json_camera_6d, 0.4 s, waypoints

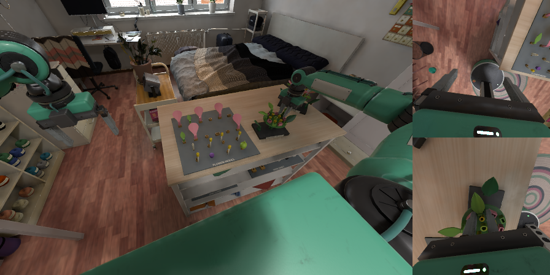R 426 -135 764, -1 64 77, 49 67 -56, 22. L -333 -6 402, -1 65 76, 93 -27 24, 110. Base. Camera 1449, 1 -65 -76
{"right": {"position": [0.426, -0.135, 0.764], "rotation": [0.873, -0.368, 0.320, 0.488, 0.671, -0.558], "gripper": 0.022}, "left": {"position": [-0.333, -0.006, 0.402], "rotation": [-0.363, -0.712, 0.601, 0.932, -0.272, 0.241], "gripper": 0.110}, "base": [0.000, 0.000, 0.000]}

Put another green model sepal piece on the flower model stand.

{"right": {"position": [0.416, -0.158, 0.737], "rotation": [0.871, -0.368, 0.326, 0.491, 0.669, -0.558], "gripper": 0.022}, "left": {"position": [-0.333, -0.006, 0.403], "rotation": [-0.363, -0.713, 0.600, 0.932, -0.271, 0.242], "gripper": 0.110}, "base": [0.000, 0.000, 0.000]}
